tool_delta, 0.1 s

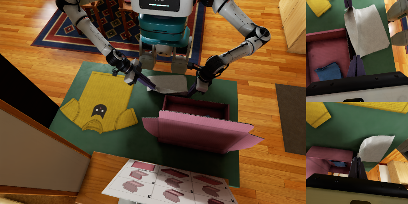R -42 803 544, 66 74 -14, 21 0 98, 2. L 160 822 504, -27 96 6, 20 -1 98, 2. Base. Camera 903, -4 87 49, 100 5 0

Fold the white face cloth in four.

R500488507495500495498 L495504502502500493498
